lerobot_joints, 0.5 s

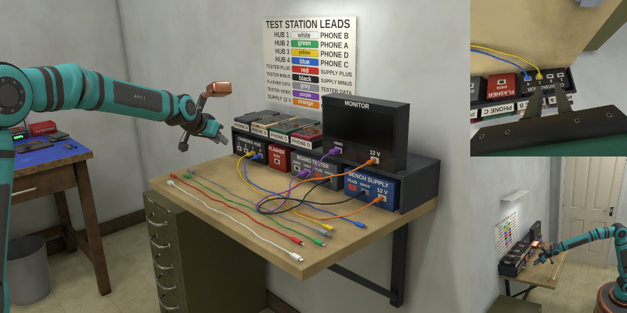R joints -18 13 98 -14 19 16, 905 252 108, 76 16 -63, -21 98 0, 24. Camera 67 -878 535, 59 74 -33, 77 -64 -7
{"j1.pos": -17.7, "j2.pos": 13.0, "j3.pos": 98.1, "j4.pos": -13.5, "j5.pos": 18.7, "j6.pos": 16.1, "grip.pos": 22}

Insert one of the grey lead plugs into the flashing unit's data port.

{"j1.pos": -13.7, "j2.pos": 11.5, "j3.pos": 99.6, "j4.pos": 38.9, "j5.pos": 24.8, "j6.pos": -49.4, "grip.pos": 19}
